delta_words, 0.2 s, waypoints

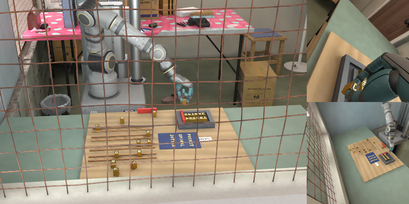R 119 662 1322, 0 100 -6, 94 -2 -33, 3, tips 13 29 104, 13 52 105, 6 37 55. Base. Camera 743, 0 45 89, 100 1 0

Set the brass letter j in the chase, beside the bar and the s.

R right 1 up 1 near 8 tipnear 2 cw 22 tipright 2 close 3t501512496i502488496m500500499
